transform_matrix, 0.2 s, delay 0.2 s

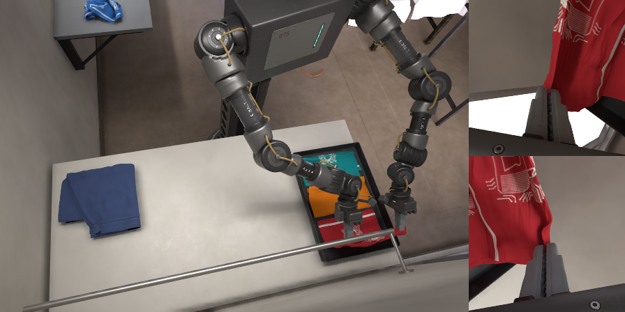R 724 -7 977, 78 -20 -60, 58 -14 80, 2. L 773 194 977, 78 -19 -59, -57 14 -81, 2. Base. Camera 670 -529 2089, -34 23 -91, 43 90 7
right matrix: 0.245 0.578 0.779 0.724 0.970 -0.144 -0.198 -0.007 -0.002 0.803 -0.595 0.977; gripper: 0.002
left matrix: -0.243 -0.573 0.783 0.773 -0.970 0.145 -0.195 0.194 -0.001 -0.807 -0.591 0.977; gripper: 0.002
base: 0.000 0.000 0.000

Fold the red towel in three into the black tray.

right matrix: 0.244 0.579 0.778 0.745 0.970 -0.143 -0.197 -0.012 -0.002 0.803 -0.596 0.955; gripper: 0.000
left matrix: -0.242 -0.581 0.777 0.795 -0.970 0.147 -0.193 0.188 -0.002 -0.800 -0.600 0.955; gripper: 0.000
